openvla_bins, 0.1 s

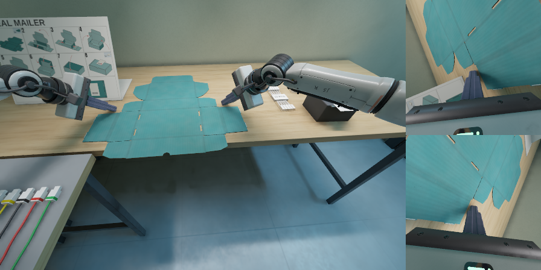R 90 -132 636, -37 11 92, -33 -94 -2, 0. L -348 -103 607, 25 7 97, -20 98 -2, 0. Base. Head 1 46. Camera 1160, 0 -70 -72

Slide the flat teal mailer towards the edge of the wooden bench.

131 132 125 126 126 132 1 131 131 125 126 131 124 0 128 128 128 128 128
